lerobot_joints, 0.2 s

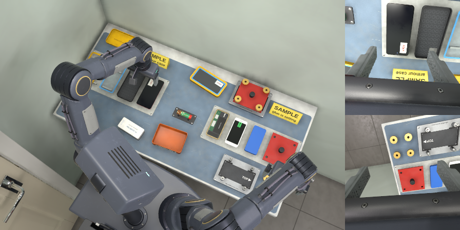R joints 50 -10 25 108 -15 72 -22, 301 -386 258, 0 0 -100, 0 100 0, 110. L joints -9 22 -10 104 -19 57 16, 440 237 156, 0 -1 -100, -9 100 -1, 82. Torso joints 498. Base. Camera -88 -221 1603, 29 19 -94, 50 -87 -2
{"right_j1.pos": 50.5, "right_j2.pos": -9.6, "right_j3.pos": 25.0, "right_j4.pos": 108.2, "right_j5.pos": -14.7, "right_j6.pos": 72.3, "right_j7.pos": -22.0, "right_grip.pos": 100, "left_j1.pos": -9.4, "left_j2.pos": 21.6, "left_j3.pos": -10.0, "left_j4.pos": 103.7, "left_j5.pos": -19.2, "left_j6.pos": 56.6, "left_j7.pos": 15.9, "left_grip.pos": 75, "t1.pos": 497.9, "forward.pos": 0.0, "left.pos": 0.0, "turn_left.pos": 0.0}

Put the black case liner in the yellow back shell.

{"right_j1.pos": 50.5, "right_j2.pos": -9.5, "right_j3.pos": 25.0, "right_j4.pos": 108.2, "right_j5.pos": -14.7, "right_j6.pos": 72.3, "right_j7.pos": -22.0, "right_grip.pos": 100, "left_j1.pos": -3.1, "left_j2.pos": 22.3, "left_j3.pos": -12.1, "left_j4.pos": 103.1, "left_j5.pos": -19.1, "left_j6.pos": 54.0, "left_j7.pos": 9.2, "left_grip.pos": 75, "t1.pos": 497.9, "forward.pos": 0.0, "left.pos": 0.0, "turn_left.pos": 0.0}
